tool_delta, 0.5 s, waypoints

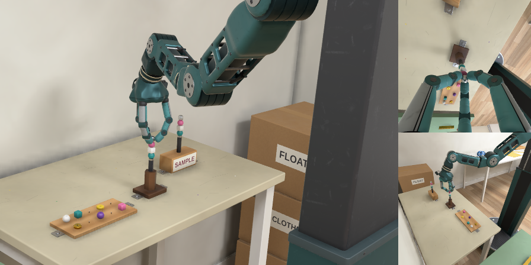R -84 583 1611, 11 98 -14, 62 -18 -76, 13, tips 0 -15 153, 13 7 153, -12 7 153. Base. Camera 740, 2 33 94, 100 -7 0

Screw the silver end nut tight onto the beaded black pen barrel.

R500501500499517409506t500497500i503501500m498501500 B500500500
